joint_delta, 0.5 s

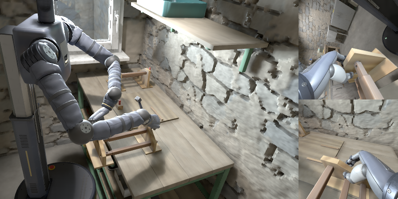R joints 39 38 -58 86 73 -38 20, 556 -88 118, -18 52 -84, 94 34 0, 13, tips 15 31 124, 24 58 125, 6 60 125, -10 43 56, -22 42 51. L joints 56 5 -94 91 92 -51 -96, 292 -185 117, 15 -47 -87, 94 33 -1, 13, tips 16 -31 125, 24 -60 126, 7 -60 126, -10 -43 56, -22 -42 51. Torso joints 819. Base. Camera 368 -1132 907, 14 85 -51, 99 -10 12

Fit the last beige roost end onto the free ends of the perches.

R501498500496501501497487t500515496i498490497m500497499r500500500l501499500 L503508513485520485472487t500486496i499505499m499509496r500500500l500500500 B500500500
